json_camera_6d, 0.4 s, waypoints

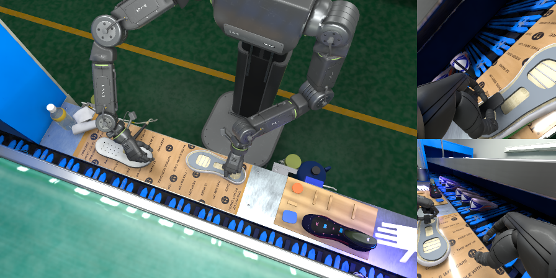R -211 57 1163, 59 24 77, 23 86 -45, 12, tips 13 22 105, 13 57 105, 6 36 62, -8 33 55, -18 32 50. L 83 118 1239, 3 36 93, 36 -87 33, 9, tips 14 -23 91, 15 -53 92, 5 -38 53, -9 -36 47, -18 -35 43. Base. Camera 1252, -2 -36 -93
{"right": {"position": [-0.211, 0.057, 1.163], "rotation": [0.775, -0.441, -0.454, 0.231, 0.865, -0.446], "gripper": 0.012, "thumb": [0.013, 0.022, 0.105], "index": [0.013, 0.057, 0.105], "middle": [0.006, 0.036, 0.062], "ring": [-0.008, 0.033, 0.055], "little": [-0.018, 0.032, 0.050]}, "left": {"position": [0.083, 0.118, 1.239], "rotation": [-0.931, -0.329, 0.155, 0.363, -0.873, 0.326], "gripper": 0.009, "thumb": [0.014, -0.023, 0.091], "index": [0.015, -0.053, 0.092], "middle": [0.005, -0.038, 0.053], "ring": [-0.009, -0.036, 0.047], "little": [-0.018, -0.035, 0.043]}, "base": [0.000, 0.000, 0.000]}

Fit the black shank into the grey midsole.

{"right": {"position": [-0.211, 0.057, 1.163], "rotation": [0.774, -0.441, -0.454, 0.231, 0.864, -0.447], "gripper": 0.012, "thumb": [0.013, 0.022, 0.104], "index": [0.012, 0.057, 0.105], "middle": [0.006, 0.036, 0.062], "ring": [-0.008, 0.033, 0.055], "little": [-0.018, 0.032, 0.050]}, "left": {"position": [0.052, 0.109, 1.265], "rotation": [-0.931, -0.334, 0.150, 0.365, -0.873, 0.323], "gripper": 0.000, "thumb": [0.014, -0.028, 0.089], "index": [0.016, -0.047, 0.090], "middle": [0.005, -0.038, 0.053], "ring": [-0.009, -0.035, 0.048], "little": [-0.018, -0.035, 0.043]}, "base": [0.000, 0.000, 0.000]}
